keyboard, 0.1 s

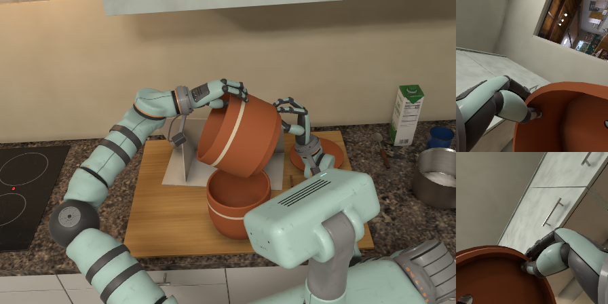R 70 642 861, -86 -49 -9, 41 -79 45, 7, tips 12 30 105, 18 45 106, 3 55 105. L -9 574 826, 78 53 33, -58 81 7, 0, tips 12 -32 105, 18 -45 104, 6 -44 105. Base. Camera 1127, -5 66 75, 100 7 0

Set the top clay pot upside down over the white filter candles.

R> r1 x7 thumb 0 1 0 index 0 -1 -1 middle 0 -1 0 L> a1 s1 l1 middle 0 1 -1
